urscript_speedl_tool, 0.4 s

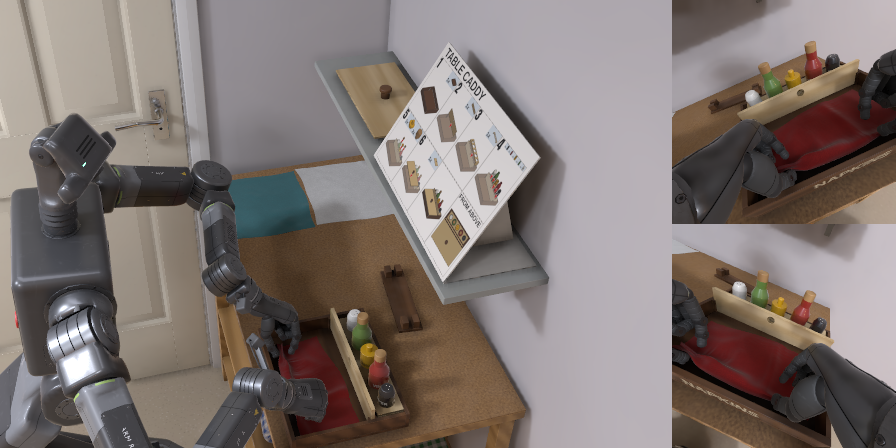R -37 1431 1131, -9 95 30, 96 0 28, 8, tips 15 30 124, 15 63 125, 7 44 74, -10 40 66, -22 39 59. L -84 1433 1283, 8 95 -29, -96 0 -29, 8, tips 15 -30 124, 15 -64 126, 6 -44 74, -10 -41 66, -22 -39 59. Base. Camera 1468, 1 64 77, 100 -2 0

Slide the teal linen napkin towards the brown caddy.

speedl(in_tool([0.006, -0.005, -0.020, 0.00, 0.00, 0.00]), a=5) # right
rq_move(233) # right
set_thumb([0.000, 0.000, 0.000]) # right
set_index([0.000, 0.000, 0.000]) # right
set_middle([0.000, 0.000, 0.000]) # right
set_ring([0.000, 0.000, 0.000]) # right
set_little([0.000, 0.000, 0.000]) # right
speedl(in_tool([0.008, 0.004, -0.019, 0.00, 0.00, 0.00]), a=5) # left
rq_move(233) # left
set_thumb([0.000, 0.000, 0.000]) # left
set_index([0.000, 0.000, 0.000]) # left
set_middle([0.000, 0.000, 0.000]) # left
set_ring([0.000, 0.000, 0.000]) # left
set_little([0.000, 0.000, 0.000]) # left
set_base([0.000, 0.000, 0.000])
